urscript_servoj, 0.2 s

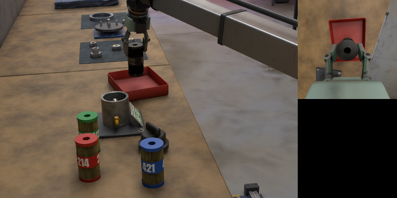R joints -30 97 263 263 -6 -77 -161, 974 511 151, 34 8 -94, 21 -98 0, 53. Torso joints 618. Base. Camera -599 632 646, 91 -9 -40, -12 -99 -3
servoj([-0.5279, 1.6887, 0.263, 0.263, -0.1085, -1.3507, -2.8156])
rq_move(114)
set_torso([0.618])
set_base([0.000, 0.000, 0.0000])

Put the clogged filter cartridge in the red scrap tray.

servoj([-0.5278, 1.6668, 0.262, 0.262, -0.1090, -1.3287, -2.8133])
rq_move(140)
